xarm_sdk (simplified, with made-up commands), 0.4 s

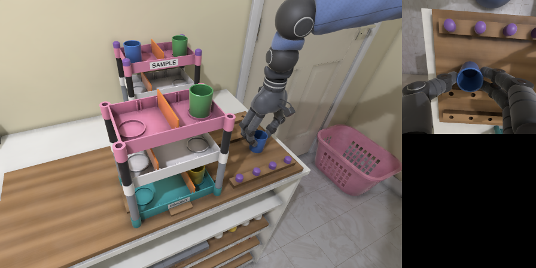R 613 -462 76, -1 0 -100, 36 93 -1, 41, tips 0 -32 176, 15 31 178, -15 31 178. Base. Camera 383 116 577, 48 -58 -66, -74 -67 6
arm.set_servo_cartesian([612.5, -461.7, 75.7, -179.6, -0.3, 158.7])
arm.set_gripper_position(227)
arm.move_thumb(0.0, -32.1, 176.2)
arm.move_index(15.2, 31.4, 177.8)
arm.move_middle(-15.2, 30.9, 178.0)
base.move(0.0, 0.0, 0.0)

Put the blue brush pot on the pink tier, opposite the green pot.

arm.set_servo_cartesian([612.8, -461.1, 132.9, -179.6, -0.3, 158.7])
arm.set_gripper_position(144)
arm.move_thumb(0.0, -18.1, 172.2)
arm.move_index(15.2, 20.4, 174.8)
arm.move_middle(-15.2, 20.7, 175.3)
